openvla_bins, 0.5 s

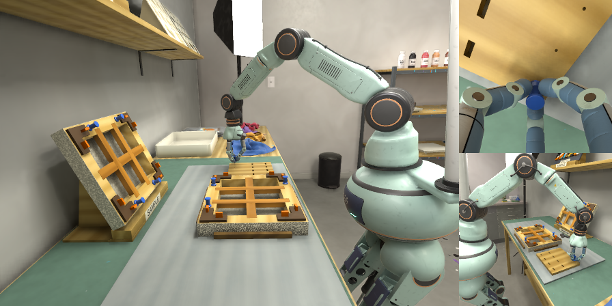R 22 24 1235, 5 97 25, -100 3 5, 9, tips 0 -13 147, 11 6 147, -11 6 148. Base. Camera 398, -4 -97 -26

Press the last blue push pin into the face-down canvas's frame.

148 113 60 129 145 134 0 128 128 128 128 128 128 128 128 128 128 128 128
